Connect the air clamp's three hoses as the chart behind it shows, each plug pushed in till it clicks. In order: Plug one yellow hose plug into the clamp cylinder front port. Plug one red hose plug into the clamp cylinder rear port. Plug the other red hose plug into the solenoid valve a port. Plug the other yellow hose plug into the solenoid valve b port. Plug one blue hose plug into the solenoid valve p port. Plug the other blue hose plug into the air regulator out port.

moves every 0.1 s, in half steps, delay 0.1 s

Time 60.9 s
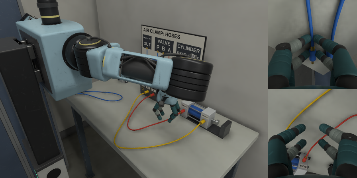C529 R535625418500600500410500543025t518480631i519521631m481521631r481479631e532544346 L406653537501600500481500402002t519508632i519490632m481488631r481513630e356541526

L513446494500518500500
L528406489500546500500
L556392476500574500500
L593402462498592499500
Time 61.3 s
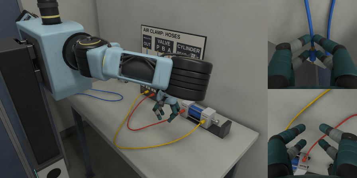C529 R535624418500600500410500543025t518480631i519521631m481521631r481479631e532544346 L408644536501600500468500405002t519508632i519490632m481489631r481513630e355536525

L624432448498600499500
L646464442498602499500
L655486441498602499500
L658498438498602499500
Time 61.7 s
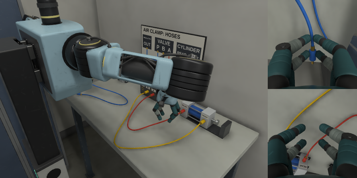C529 R535624418500600500410500543025t518480631i519521631m481521631r481479631e532544346 L428634528500600499423500436002t519508632i519490632m481489631r481513630e357542527

L658500438499602497500
L659500436499602497500e646640504
L659502434499602497500e661608498
L659502434500602500500
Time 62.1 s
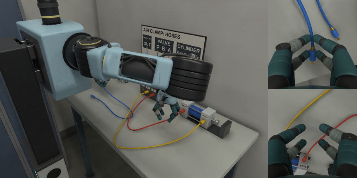C529 R535624418500600500410500543025t518480631i519521631m481521631r481479631e532544346 L453634519500600497401499487002t519508632i519490632m481489631r481513630e374570530

L659502436501602498500
L660504438501602498500
L653516451499602497500
L643538472499600497500
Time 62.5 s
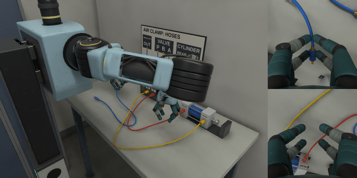C529 R535624418500600500410500543025t518480631i519521631m481521631r481479631e532544346 L479635509498600497410499543001t519508632i519491632m481489631r481513630e402582528

L615552496501582498500
L579552512501552498500
L545540517501526496500
L518522513
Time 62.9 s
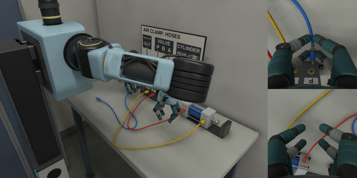C529 R536625418500600500410500543025t518480631i519521631m481521631r481479631e532544346 L497642508496600498436499577001t519508632i519491632m481489630r481513630e423582521

hold
hold
hold
hold
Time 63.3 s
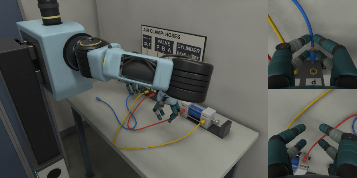C529 R535624418500600500410500543025t518480631i519521631m481521631r481479631e532544346 L499644509497600498437500578001t519508632i519491632m481489630r481513630e425582520

hold
hold
hold
L495498502
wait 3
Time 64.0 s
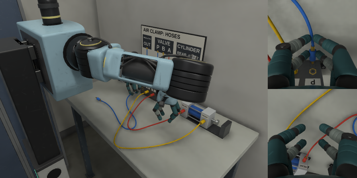C529 R535625418500600500410500543025t518480631i519521631m481521631r481479631e532544346 L499644509498600498437500578001t519508632i519491632m481489630r481513630e424582520

hold
L508498507
L518498515499498502500
L525496520
L525498520
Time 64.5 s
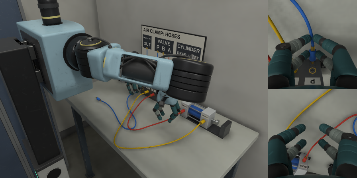C529 R535625418500600500410500543025t518480631i519521631m481521631r481479631e532544346 L500644510497600498437500578001t519508632i519491632m481489630r481513630e426582520

L521498518
L517498517
L515498516
L517498517
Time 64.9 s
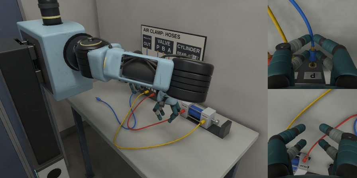C529 R535625418500600500410500543025t518480631i519521631m481521631r481479631e532544346 L504644513496600498437499577001t519508632i519491632m481489630r481513630e430580519

L521498518
L522498521
L517498517
hold
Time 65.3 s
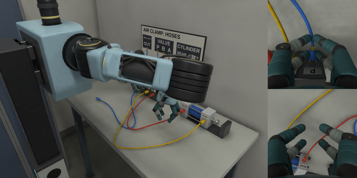C529 R535624417500600500410500543025t518480631i519521631m481521631r481479631e532544346 L507644515496600498437499577001t519508632i519491632m481489630r481513630e433579517

L499500502
L489500494
L488500493
hold
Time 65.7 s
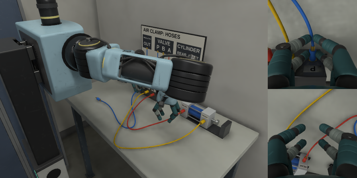C529 R535625418500600500410500543025t518480631i519521631m481521631r481479631e532544346 L507644516497600498436499577001t519508632i519491632m481489630r481513630e433579517

hold
hold
hold
hold
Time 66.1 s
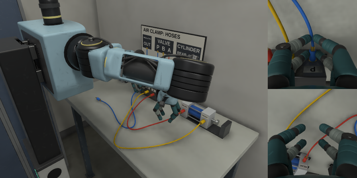C529 R536625418500600500410500543025t518480631i519521631m481521631r481479631e532544345 L507644516497600498436499577001t519508632i519491632m481489630r481513630e432579518

L494500498t499473482i500538472m500535475r500464476
L496500499t499488491i500521487m500520489r500479489
Lt500506498i500498498m500499499r500499499
L496498499t500512500i500489500m500491501r500507501
Lt499513500i500486500m500490500r500508500
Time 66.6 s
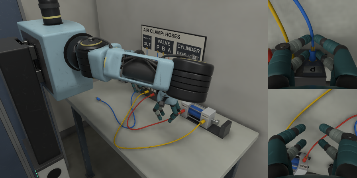C529 R535625418500600500410500543025t518480631i519521631m481521631r481479631e532544345 L507644516497600498436499577003t519510631i519491631m481488630r481514630e432579518

Lt500510501i500487501m500490501r500507501
L497500501t500503500i500495500m500496500r500503500
hold
L496492499i500502500m500501500r500499500
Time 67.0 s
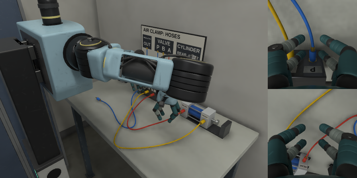C529 R535625418500600500410500543025t518480631i519521631m481521631r481479631e532544345 L507644516497600498437499577028t519522631i519478631m481478631r481521631e432579517

L493480497t500499500
L481458493501488498500i500501500
L462436488501468498500
L432430481501444498500
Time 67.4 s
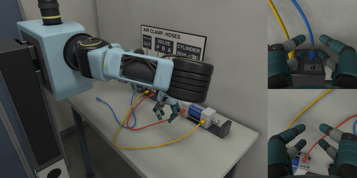C529 R535625418500600500410500543025t518480631i519521631m481521631r481479631e532544346 L506641515497600498436500577026t519521631i519479631m481479631r481521631e431579518

L403442479500422500500e412510540
L381462477502408501500
L368482476502400501500
L364492475501398503500
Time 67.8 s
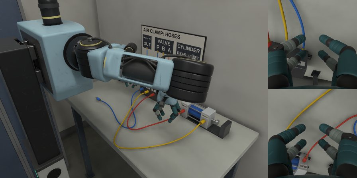C529 R535625418500600500410500543025t518480631i519521631m481521631r481479631e532544345 L494632512499600498413500548025t519521631i519479631m481479631r481520631e418580525

L362498476499398502500
L364500477499398502500
L364504477501398503500
L368514476501398503500
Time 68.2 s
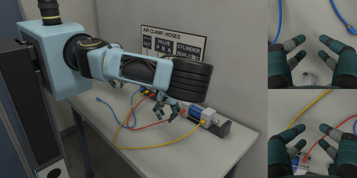C529 R535625418500600500410500543025t518480631i519521631m481521631r481479631e532544346 L473631508501600499400501494025t519521631i519479631m481479631r481520631e398583527

L374530476501400503500
L394540480501412503500
L423540484500432504500
L453530489499458502500
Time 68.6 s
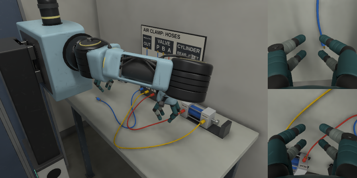C529 R535624418500600500410500543025t518480631i519521631m481521631r481479631e532544346 L453635505501600500418501443025t519521631i519479631m481479631r481520631e379581525

L477516493499478502500
hold
hold
hold
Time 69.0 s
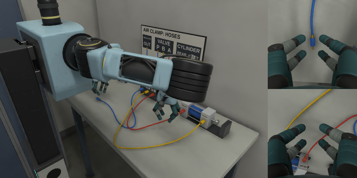C529 R535625418500600500410500543025t518480631i519521631m481521631r481479631e532544346 L447638503500600500430500428025t519521631i519479631m481479631r481520631e374579524

L498500499
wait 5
L499508497
L499518497500498500500
L499536497500496500500
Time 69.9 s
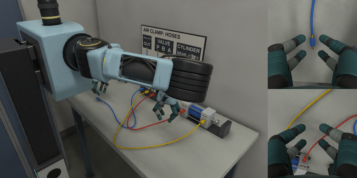C529 R535625418500600500410500543025t518480631i519521631m481521631r481479631e532544346 L447639503500600500431500428025t519521631i519479631m481479631r481520631e374580524

L500550500500494500500
L500562500501494498500
L499566497t500495500i500505500m500505500r500495500
L499554497
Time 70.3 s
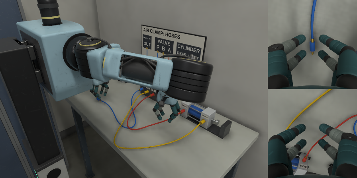C529 R535625418500600500410500543025t518480631i519521631m481521631r481479631e532544346 L447646503499600500433499426025t519521631i519479631m481479631r481520631e374582522

L499538497501498498500t500495500i500505500m500505500r500495500
L498522499t500495500i500505500m500505500r500495500
Lt500495500i500505500m500505500r500495500
Lt500495500i500505500m500505500r500495500
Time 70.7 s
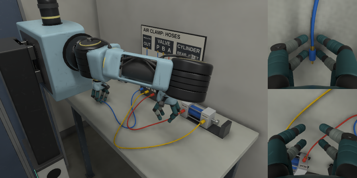C529 R535625418500600500410500543025t518480631i519521631m481521631r481479631e532544346 L447653503500600500433500425014t519515631i519485631m481484631r481515631e374584521

Lt500495500i500505500m500499500r500500499
Lt500495500i500505500r500500499
Lt500495500i500505500m500500499
Lt500494500i500506500
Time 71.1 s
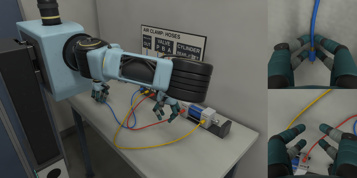C529 R535625418500600500410500543025t518480631i519521631m481521631r481479631e532544346 L447653503500600500434500425005t519510631i519489631m481485631r481515631e374584521

Lt500493499i500507499
Lt500497499i500504499
Lt500486493i500520490m500518493r500483493
Lt500476485i500534477m500532482r500468482
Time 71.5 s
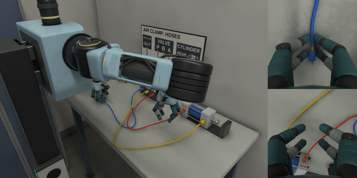C529 R535625418500600500410500543025t518480631i519521631m481521631r481479631e532544346 L447653503500600500434500425003t519509633i519489633m481484631r481515631e374584521

Lt500469479i500543466m500540472r500460472
hold
Li500542467
L497494501r500462473
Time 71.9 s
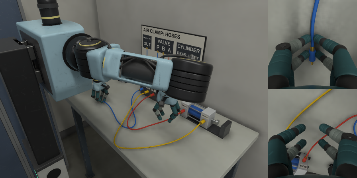C529 R535625418500600500410500543025t518480631i519521631m481521631r481479631e532544346 L447653503500600500434500425002t519509632i519490632m481488630r481512630e374584521

L499482504
L498454510500516500500
L499418521500546500500
L501402543498574499500
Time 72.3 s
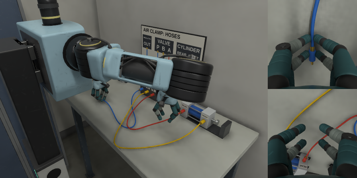C529 R535625418500600500410500543025t518480631i519521631m481521631r481479631e532544346 L447649504500600500431500428002t519509632i519490632m481488630r481512630e374583521

L502404574498594499500
L504426602496602499500
L507454624496604499500
L507478635496604500500
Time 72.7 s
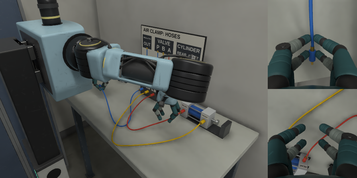C529 R535625418500600500410500543025t518480631i519521631m481521631r481479631e532544346 L448635516500600499405500470002t519509632i519490632m481488630r481512630e373573527

L507494641496604500500
L509504642497606501500
L511510641498606499500
L519524631498604499500
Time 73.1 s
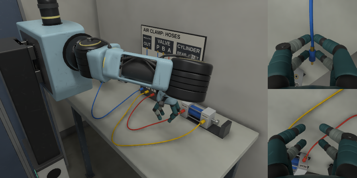C529 R535624418500600500410500543025t518480631i519521631m481521631r481479631e532544346 L450634538499600496404500528002t519509632i519490632m481488630r481512630e374569531

L532544614500602500500m500538473
L538554587499584502500
L536552556502554501500
L526536529
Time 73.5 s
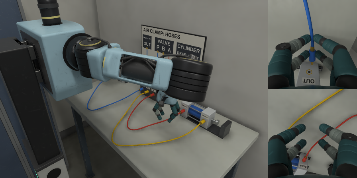C529 R535624418500600500410500543025t518480631i519521631m481521631r481479631e532544346 L454641557496600495431501572002t519509632i519490632m481488630r481512630e384572532

L513520511
hold
hold
L499500497502500501500
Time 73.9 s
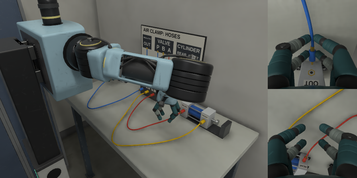C529 R535624418500600500410500543025t518480631i519521631m481521631r481479631e532544345 L457645559496600496436500577002t519509632i519490632m481488630r481512630e390575532

hold
hold
hold
L498498499
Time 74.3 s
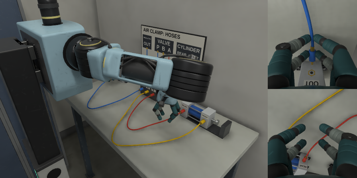C529 R535625418500600500410500543025t518480631i519521631m481521631r481479631e532544346 L457645559496600497436500577002t519509632i519490632m481488630r481512630e390575531

hold
L498496499
hold
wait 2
L510498508
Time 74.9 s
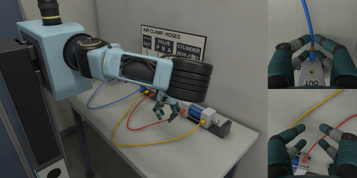C529 R535624418500600500410500543025t518480631i519521631m481521631r481479631e532544346 L457644559496600497436500577002t519509632i519490632m481488630r481512630e390575532

L520498516500502500500
L526498521
L526498521
L522498515
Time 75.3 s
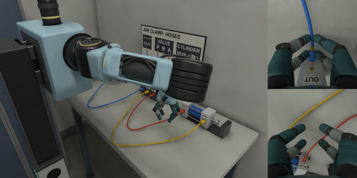C529 R535624418500600500410500543025t518480631i519521631m481521631r481479631e532544346 L460644562495600496436500577002t519509632i519490632m481488630r481512630e394575532

L518498513
L518498513
L520498516
L523498519
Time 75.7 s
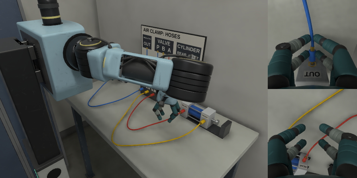C529 R535624418500600500410500543025t518480631i519521631m481521631r481479631e532544346 L464644564495600496436500577002t519509632i519490632m481488630r481513630e398576531

L525498520
L520498516
hold
L502500501
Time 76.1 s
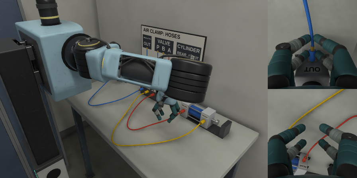C529 R535624417500600500410500543025t518480631i519521631m481521631r481479631e532544346 L466644566495600496436500577002t519509632i519490632m481488630r481513630e404576531

L491500495
L490500492
hold
hold
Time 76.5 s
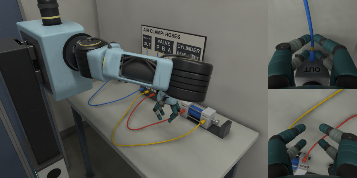C529 R536625418500600500410500543025t518480631i519521631m481521631r481479631e532544346 L466644566495600497436499577002t519509632i519490632m481488630r481513630e402576531

hold
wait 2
L495498496t499472482i500538471m500535476r500465476
L497498497t499487491i500521486m500520489r500480489
Lt499505498i500498497m500500499r500500499
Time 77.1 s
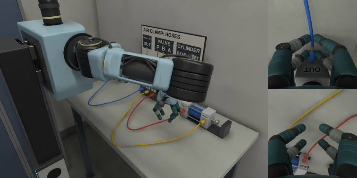C529 R535625418500600500410500543025t518480631i519521631m481521631r481479631e532544345 L466644566496600497436500577003t519509632i519490632m481488630r481513630e401576531

Lt499512500i500489500m500492501r500508501
L496500499t499513501i500487501m500491501r500508501
Lt500510501m500491501r500508501
Lt500503500i500495500m500496500r500503500
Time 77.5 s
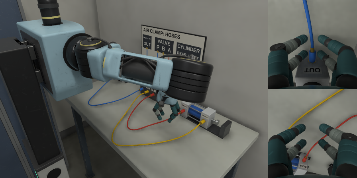C529 R535624418500600500410500543025t518480631i519521631m481521631r481479631e532544345 L465644566496600497436500577023t518520631i519481631m481481631r481519631e401576531

Li500499500m500499500
Li500501500r500499500
L497496497m500501500
L495482496
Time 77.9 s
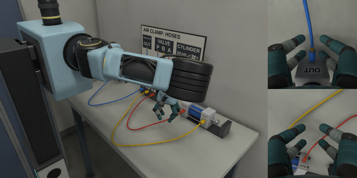C529 R535625418500600500410500543025t518480631i519521631m481521631r481479631e532544346 L465644566495600497436500577027t518521631i519479631m481479631r481521631e401576531

L490466492e486484510
L475436480
L458412465501500498500t500506500i500494500m500494500r500506500
L431406444501500496500t500511500i500488500m500488500r500512500
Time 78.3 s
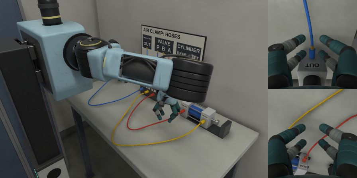C529 R535625418500600500410500543025t518480631i519521631m481521631r481479631e532544345 L464638564496600497436499577026t518521631i519479631m481479631r481521631e399574532

L410412428502500494500r500511500
L397428416502500494500
L395440416501500496500
L413456429
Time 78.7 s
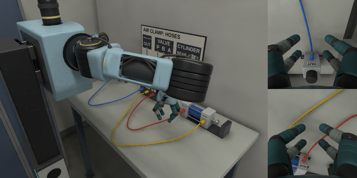C529 R535624418500600500410500543025t518480631i519521631m481521631r481479631e532544346 L450624554499600500436499577047t518532631i519468631m481468631r481531631e379566533

L439470447498500499500
L464482470
hold
hold
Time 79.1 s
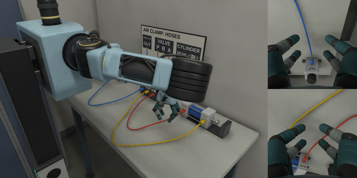C529 R535624418500600500410500543025t518480631i519521631m481521631r481479631e532544346 L441619546500600501436500577049t518532631i519468631m481468631r481532631e366555531

hold
hold
hold
L499500497
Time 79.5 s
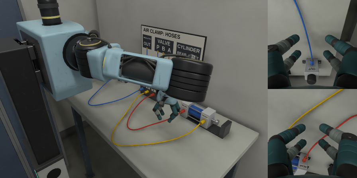C529 R535624418500600500410500543025t518480631i519521631m481521631r481479631e532544346 L440619545500600500436500577049t518532631i519468631m481468631r481532631e365554531

hold
hold
hold
hold
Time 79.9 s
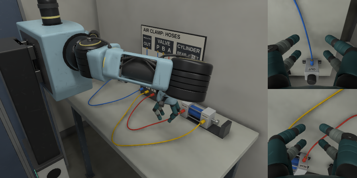C529 R535624418500600500410500543025t518480631i519521631m481521631r481479631e532544346 L440619545500600500436500577049t518532631i519468631m481468631r481532631e366554531

hold
